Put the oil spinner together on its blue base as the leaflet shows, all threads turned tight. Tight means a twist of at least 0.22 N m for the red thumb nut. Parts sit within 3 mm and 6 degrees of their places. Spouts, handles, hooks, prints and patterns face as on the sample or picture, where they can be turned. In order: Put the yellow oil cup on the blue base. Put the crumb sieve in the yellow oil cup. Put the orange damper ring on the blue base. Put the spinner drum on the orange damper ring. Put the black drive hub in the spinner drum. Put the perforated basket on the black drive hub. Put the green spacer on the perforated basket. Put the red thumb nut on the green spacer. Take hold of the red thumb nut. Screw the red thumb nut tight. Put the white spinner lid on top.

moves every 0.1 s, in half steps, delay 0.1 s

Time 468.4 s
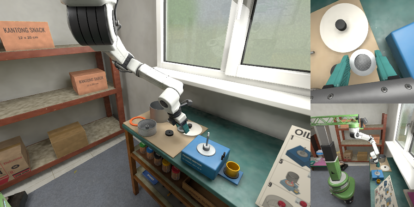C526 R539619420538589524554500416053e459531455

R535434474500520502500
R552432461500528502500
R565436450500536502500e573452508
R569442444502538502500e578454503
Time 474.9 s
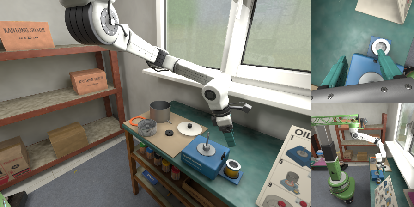C526 R580603379540591490470503405062e503528445

R450484603508462498500
R440492598506462498495
R433498594504460498500
R427502590502460498495
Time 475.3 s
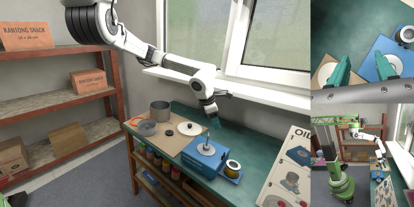C526 R570598401541591507498508400052e488525453

R421506585500460500500e399504520
R417508579498460500495
R414508573496460500500
R412508569496460502495
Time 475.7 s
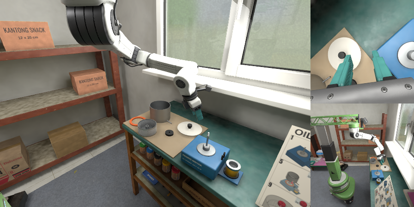C526 R553599420538591519527508404042e467525457

R412510565496462502500
R413510561496462500496e401500490
R413510557496460500500e403502484
R413508553498460500500e409500479
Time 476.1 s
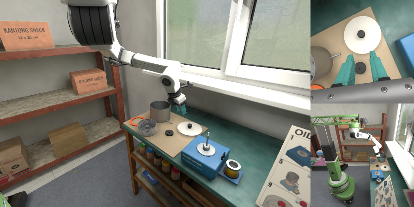C526 R535600434532591526554505416033e445525456

R413508551498460500500
R413508549496460500500
R415506547494462500500
R416506543490462503500
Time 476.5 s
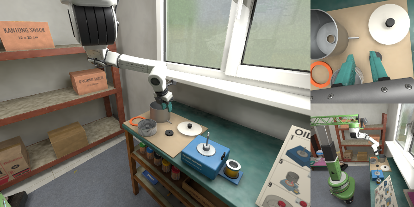C526 R516601445523592532576503435033e426525451

R418506541486462503500e432488468
R420506537484464503500e436486468
R422504535482466503500e440484467
R422504533482466505500
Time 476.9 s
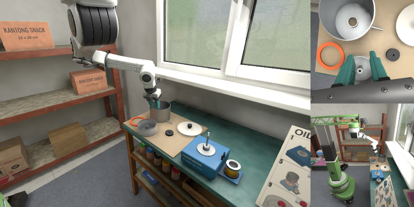C526 R498602453514595528591499459033e411522444

R422504533480466505500
R424504531478466503500
R424504529478466503500
R420506529480466503500
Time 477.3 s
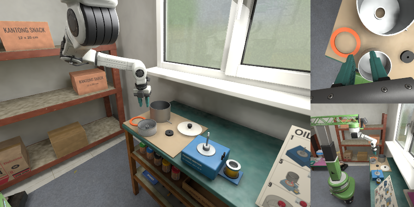C526 R482603460505599516599497483033e401519438

R418514531482468503500
R422530531484474503500
R431544526488482503500
R457548517494490502500
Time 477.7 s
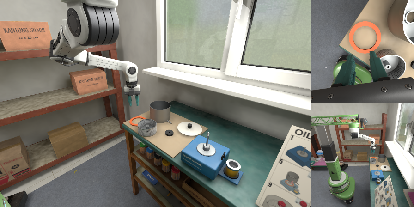C526 R464606467501600503600499506033e394518431

R480542507
R496526502
hold
hold
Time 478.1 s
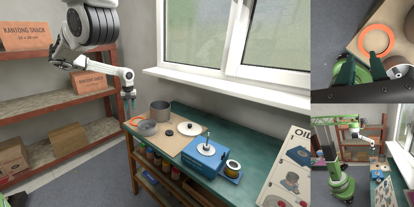C526 R458614469500600500599500511033e394522429

hold
R500514498
R498530496
R498548496
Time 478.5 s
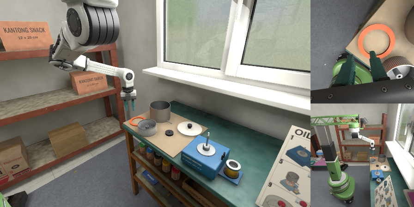C526 R458615469500600500599500511033e394522429

R498560496
R498566496
R496566496
R498558498
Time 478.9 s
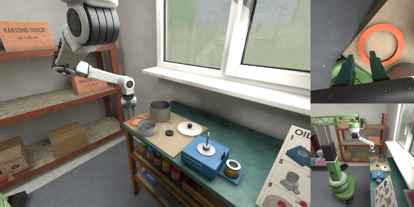C526 R458628468500600500599500511033e397529428

R500546498
R500532500
R500522500
hold
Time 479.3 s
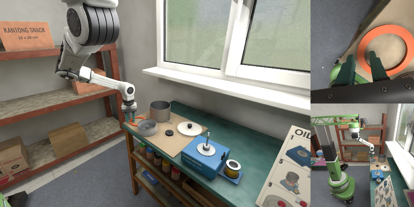C526 R457636468500600500599500511033e399535427

R500504500
hold
R500502500500500500496
hold
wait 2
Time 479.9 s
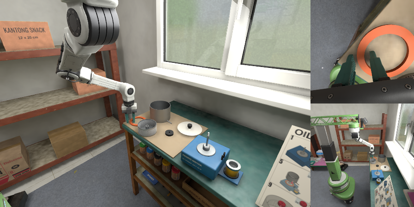C526 R458637467500600500599500511033e400536427

R500502500500500500496
R500502500500500500496
R500502500500500500496
R500502500500500500496
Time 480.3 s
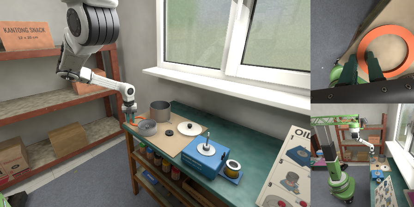C526 R458637467500600500599500511022e400536427

R500502500500500500496
R500502500500500500496
R500502500500500500496
R500502500500500500496
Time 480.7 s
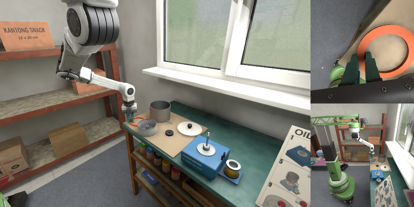C526 R458637467500600500599500511014e400536427

R500500500500500500496
R500500500500500500497
R500502500
R500502500500500500497
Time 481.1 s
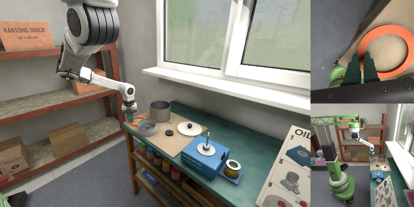C526 R458637467500600500599500511012e400536427

R500494500
R500480500
R500462500
R500444500
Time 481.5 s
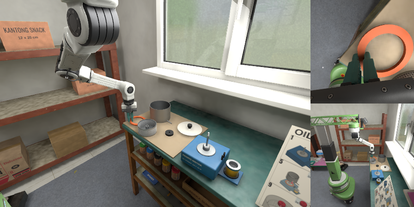C526 R458634468500600500599500511011e399534427

R500436498
R500440498
R500456500
hold
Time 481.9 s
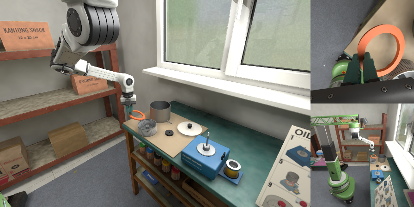C526 R458621467500600500599500511011e395527428

R500498500
hold
hold
hold
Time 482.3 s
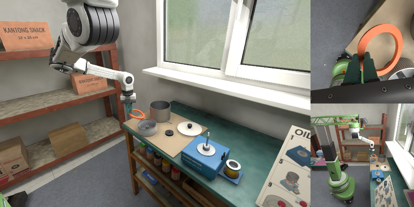C526 R458620467500600500599500511011e394526428

hold
R500486498
R500464496
R503440490502498498500
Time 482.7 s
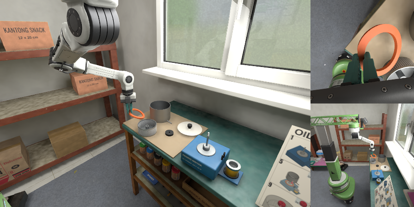C526 R458617467500600500599500511011e394525428

R511426479
R528424464500504496500
R549430453500510496500e497462512
R571448448500518496500e518472531
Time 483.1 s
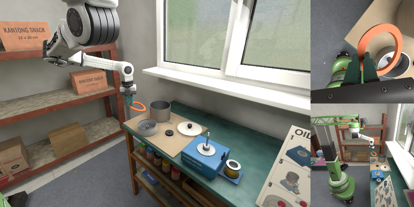C526 R462602462502600501600498509011e390518427

R587466447500524496500
R593480448500530496500
R595488450500534496500
R597490452500534496500
